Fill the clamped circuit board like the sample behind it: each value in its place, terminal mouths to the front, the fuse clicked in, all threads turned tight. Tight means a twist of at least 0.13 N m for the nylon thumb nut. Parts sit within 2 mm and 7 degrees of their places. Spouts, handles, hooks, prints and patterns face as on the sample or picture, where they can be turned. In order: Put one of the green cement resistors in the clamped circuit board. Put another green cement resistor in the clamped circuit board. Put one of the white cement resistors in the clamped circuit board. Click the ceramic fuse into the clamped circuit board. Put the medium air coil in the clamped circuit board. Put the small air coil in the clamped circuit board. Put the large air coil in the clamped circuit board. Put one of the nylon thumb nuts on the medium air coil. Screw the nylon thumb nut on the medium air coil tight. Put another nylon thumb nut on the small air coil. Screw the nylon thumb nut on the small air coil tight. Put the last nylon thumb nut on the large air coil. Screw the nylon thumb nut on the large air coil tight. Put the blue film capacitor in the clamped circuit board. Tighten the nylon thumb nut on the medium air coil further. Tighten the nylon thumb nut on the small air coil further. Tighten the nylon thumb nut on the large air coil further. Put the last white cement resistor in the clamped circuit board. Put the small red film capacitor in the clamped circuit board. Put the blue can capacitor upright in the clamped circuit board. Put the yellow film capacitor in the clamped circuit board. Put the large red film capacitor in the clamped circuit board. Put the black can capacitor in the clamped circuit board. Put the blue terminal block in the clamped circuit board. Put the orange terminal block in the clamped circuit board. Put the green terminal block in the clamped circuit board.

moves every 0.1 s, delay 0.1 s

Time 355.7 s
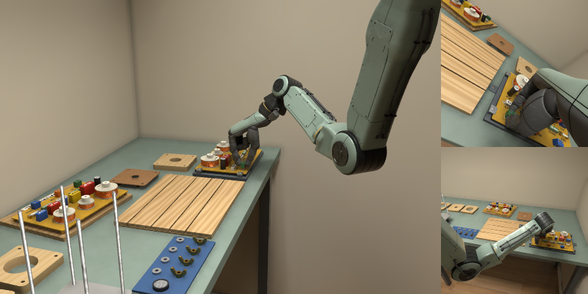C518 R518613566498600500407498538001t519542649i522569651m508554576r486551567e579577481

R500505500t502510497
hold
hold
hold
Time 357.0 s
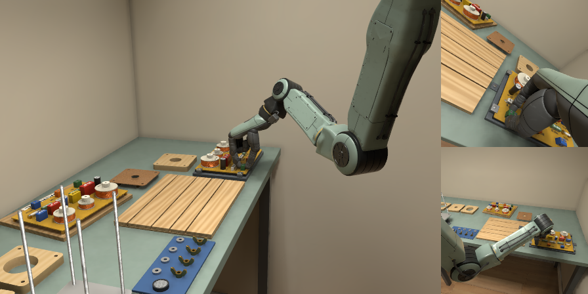C518 R518615566498600500408498538003t520540649i522570651m508554576r486551567e579578481

Rt500499500i500501500
Rt500497500i500503500
Rt500497500i499504500
Rm500500502r500499502
Rt500501500m500498505r500498506
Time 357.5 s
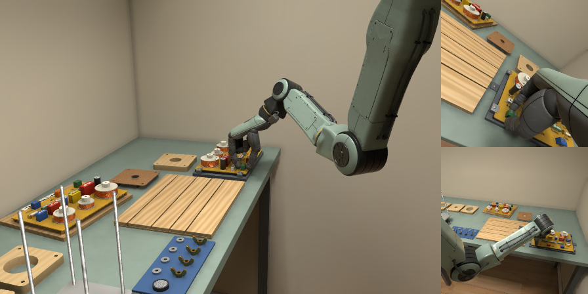C518 R518615566498600500408498538008t519537649i521574651m508554576r486551567e579578481

hold
Rm500498504
Rm500500502
Ri500500499m500501502
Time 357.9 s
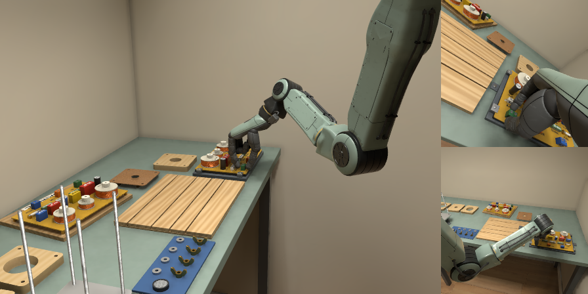C518 R518615566498600500408498538005t520538649i521574651m508552582r486549573e579578481

hold
R500498500r501500501
R500492500500499500500m500500503r501499504
R500484500m500499504r501499505
